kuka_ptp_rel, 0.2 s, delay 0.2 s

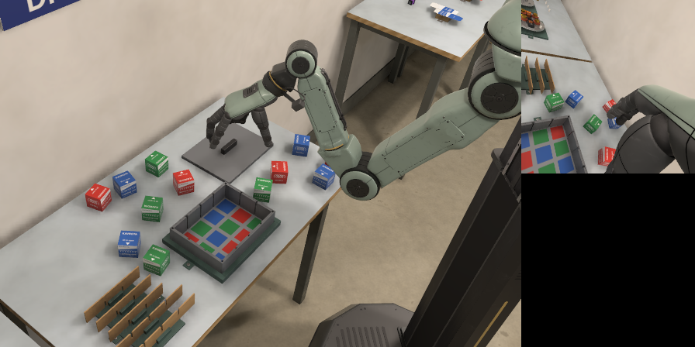R joints 27 25 124 17 -115 -15, 572 -168 306, 0 0 -100, 100 0 0, 115, tips 19 -13 147, 30 125 149, 8 126 150, -13 48 80. Torso joints 699. Base. Camera 676 875 1189, -11 -72 -69, -99 7 9

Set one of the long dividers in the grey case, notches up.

PTP_REL {A1 0.09, A2 -0.05, A3 0.25, A4 0.10, A5 -0.14, A6 0.03}
SET_base({forward 11.9, left 0.5, turn_left 5.88})
